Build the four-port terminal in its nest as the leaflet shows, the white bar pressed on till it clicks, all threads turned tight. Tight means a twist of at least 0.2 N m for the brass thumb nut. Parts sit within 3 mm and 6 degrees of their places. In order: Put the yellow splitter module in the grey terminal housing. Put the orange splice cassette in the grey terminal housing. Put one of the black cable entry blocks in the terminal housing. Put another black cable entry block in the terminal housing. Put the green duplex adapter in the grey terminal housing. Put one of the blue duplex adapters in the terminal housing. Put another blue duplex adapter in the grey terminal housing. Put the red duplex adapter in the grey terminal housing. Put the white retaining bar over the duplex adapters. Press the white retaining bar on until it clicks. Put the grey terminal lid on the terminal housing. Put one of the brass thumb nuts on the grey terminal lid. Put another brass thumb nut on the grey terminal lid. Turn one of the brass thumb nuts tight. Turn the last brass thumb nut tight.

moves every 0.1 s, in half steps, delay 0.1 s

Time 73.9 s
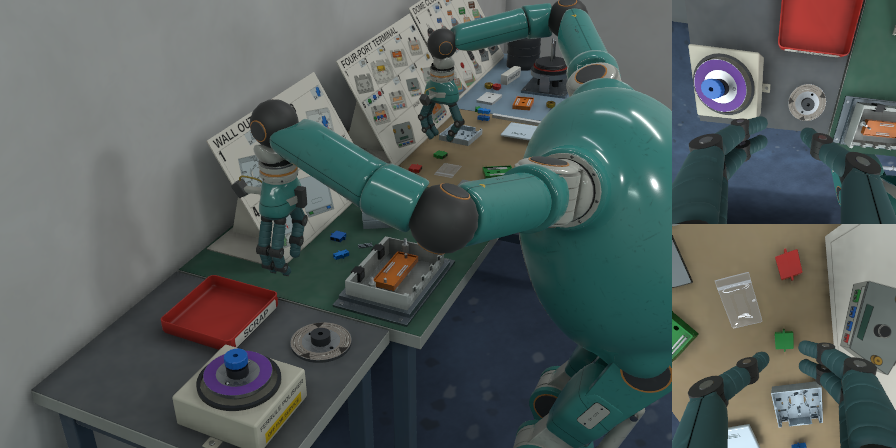C530 R554724747500600501421500562032t500475645i512524647m488524646e627654749 L470683545500600500542500591036t500527646i512474647m488474647e528643502

R500524500
R500512500
hold
hold
R500500500t500499500i500501500m500501500
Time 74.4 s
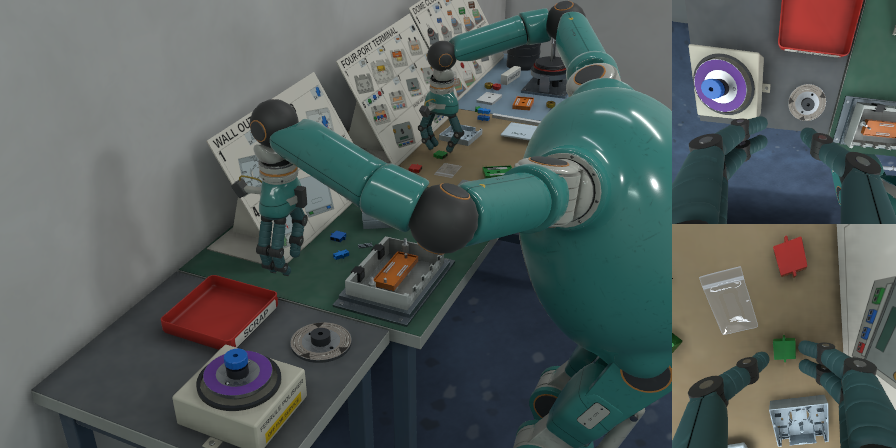C530 R553728747500600501422500562032t500475645i512524647m488524646e626655749 L470683545500600500542500591036t500527646i512474647m488474647e528643502

R498506500500502500500t500497500i500503500m500503500
R498510502500504500500
R498514502e496498497
R498514500
R498512498
R500510500
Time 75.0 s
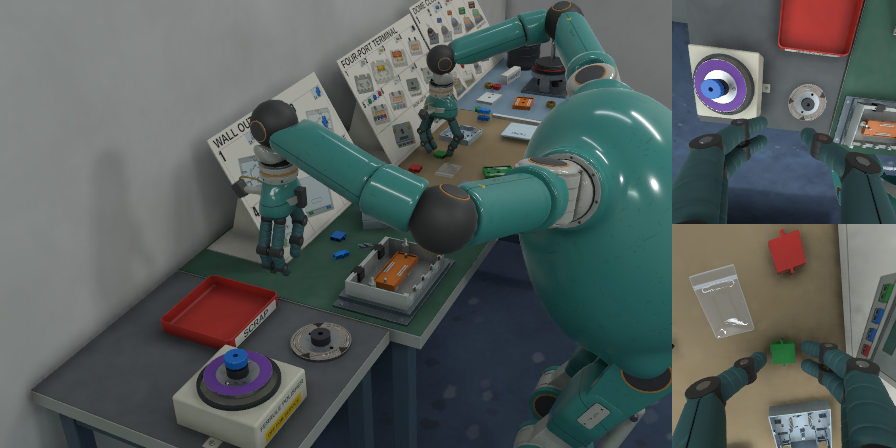C530 R553731747500600501423500563037t500472645i512527647m488527646e625655749 L470683545500600500542500591036t500527646i512474647m488474647e528643502

R502508500
R500506500
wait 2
Rt500504500i500495500m500495500
R500502500
hold
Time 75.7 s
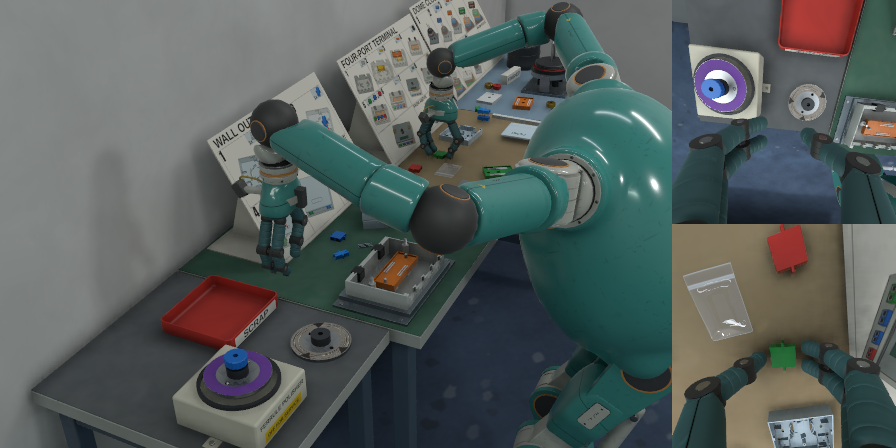C530 R553733747500600501423500563037t500472645i512527646m488526646e625655749 L470683545500600500542500591036t500527646i512474647m488474647e528643502

Rt500505500i500495500m500495500
Rt500505500i500495500m500496500
Ri500495500m500496500
Rt500505500i500495500m500495500
Rt500501500i500495500
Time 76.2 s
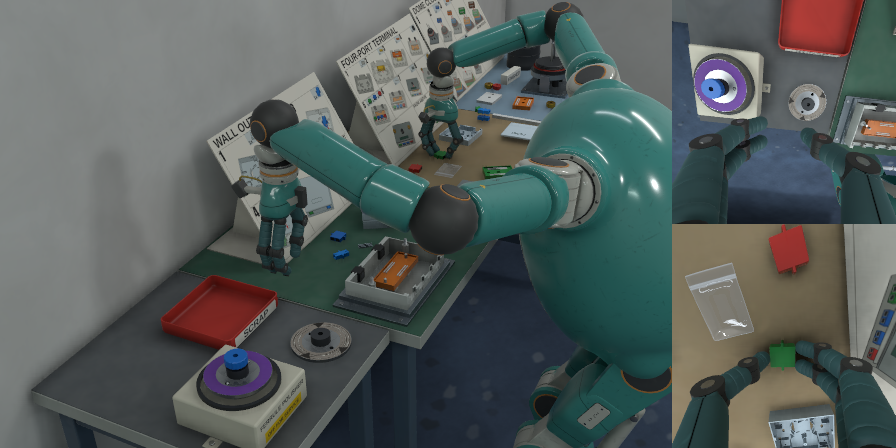C530 R553733747500600500423500563027t500476646i512520647m488519646e625655749 L470683545500600500542500591036t500527646i512474647m488474647e528643502

Rt500502499i500499500m500499500
Rt500506498i500497499m500498499
Rt500509497i500496498m500497498
hold
R500490500m500496499
R500468500
